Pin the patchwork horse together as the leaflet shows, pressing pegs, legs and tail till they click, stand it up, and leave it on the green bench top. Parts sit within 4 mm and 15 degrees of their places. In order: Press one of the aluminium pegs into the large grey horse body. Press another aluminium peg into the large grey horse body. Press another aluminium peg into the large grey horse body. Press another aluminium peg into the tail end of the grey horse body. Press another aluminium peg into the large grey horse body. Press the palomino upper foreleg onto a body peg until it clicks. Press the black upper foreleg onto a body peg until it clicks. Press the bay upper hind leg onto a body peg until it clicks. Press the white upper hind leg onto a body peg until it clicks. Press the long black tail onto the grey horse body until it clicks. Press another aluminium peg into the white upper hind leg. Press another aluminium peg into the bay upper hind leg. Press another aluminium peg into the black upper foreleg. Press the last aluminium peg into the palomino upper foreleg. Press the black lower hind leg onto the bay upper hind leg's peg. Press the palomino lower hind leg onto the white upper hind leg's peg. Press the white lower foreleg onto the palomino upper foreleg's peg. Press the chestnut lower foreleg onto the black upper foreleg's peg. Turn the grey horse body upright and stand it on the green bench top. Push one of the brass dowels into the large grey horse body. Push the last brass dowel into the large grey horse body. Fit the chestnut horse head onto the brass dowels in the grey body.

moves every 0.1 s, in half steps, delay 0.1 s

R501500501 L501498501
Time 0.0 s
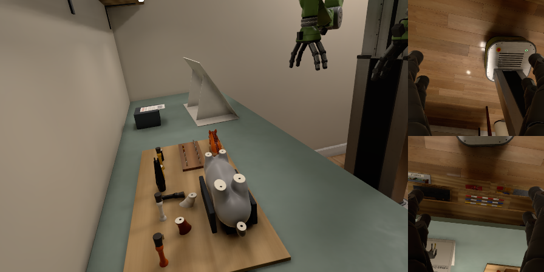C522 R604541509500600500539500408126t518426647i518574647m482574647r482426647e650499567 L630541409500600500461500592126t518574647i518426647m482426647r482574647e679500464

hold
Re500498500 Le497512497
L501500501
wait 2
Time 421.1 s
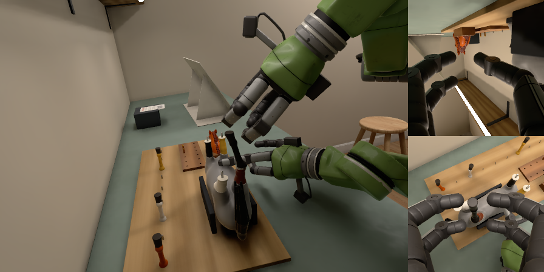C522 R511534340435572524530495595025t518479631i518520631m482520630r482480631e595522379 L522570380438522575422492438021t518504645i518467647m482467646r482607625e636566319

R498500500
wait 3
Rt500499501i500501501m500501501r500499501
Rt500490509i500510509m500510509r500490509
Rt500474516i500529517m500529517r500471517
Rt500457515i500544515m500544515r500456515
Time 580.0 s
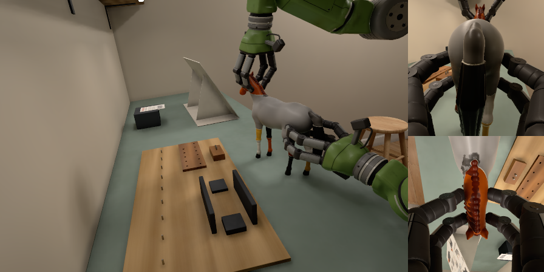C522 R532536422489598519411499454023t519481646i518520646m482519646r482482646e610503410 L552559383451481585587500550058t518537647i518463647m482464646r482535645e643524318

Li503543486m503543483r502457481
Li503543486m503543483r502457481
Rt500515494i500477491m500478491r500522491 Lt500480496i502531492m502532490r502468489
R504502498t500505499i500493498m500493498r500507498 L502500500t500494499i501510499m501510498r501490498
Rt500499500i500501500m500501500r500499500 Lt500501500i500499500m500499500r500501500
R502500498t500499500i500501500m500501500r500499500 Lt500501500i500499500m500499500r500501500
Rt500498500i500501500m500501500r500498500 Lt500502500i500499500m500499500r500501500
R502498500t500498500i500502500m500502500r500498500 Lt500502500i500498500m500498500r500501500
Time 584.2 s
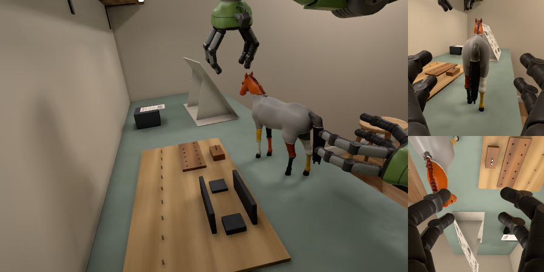C522 R514519410494595529403501476062t519461646i518539647m482539646r482461646e590488406 L565553359451483585587500550110t518563647i518437647m482437647r482563647e661524319

R470496470506520504500e463478481
R483498481504512502500e477484486 Le496498500
R491498487502508502500e483490491
Re490498495
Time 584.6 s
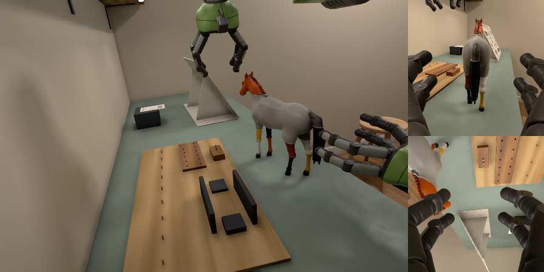C522 R508519404497594535401501489062t519461646i518539647m482539646r482461646e582482401 L565553359451483585587500550110t518563647i518437647m482437647r482563647e661523318

hold
hold
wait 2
R502500502
hold
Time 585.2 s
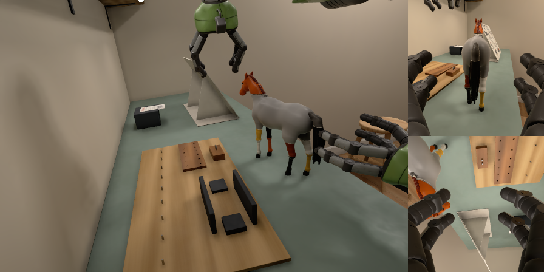C522 R508519404497594534400500490062t519461646i518539647m482539646r482461646e581482401 L565553359451483585587500550110t518563647i518437647m482437647r482563647e661523318

hold
hold
hold
hold
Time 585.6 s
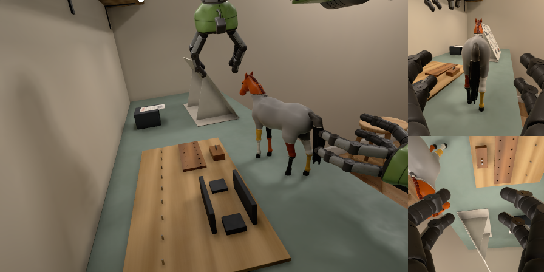C522 R507519404497594534400500490062t519461646i518539647m482539646r482461646e581482401 L565553359451483585587500550110t518563647i518437647m482437647r482563647e661523318

hold
hold
hold
hold
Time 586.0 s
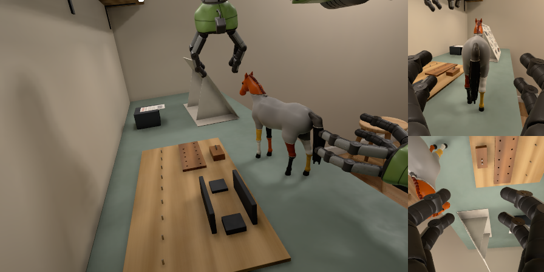C522 R507519404497594534400500490062t519461646i518539647m482539646r482461646e581482401 L565553359451483585587500550110t518563647i518437647m482437647r482563647e661523318

done
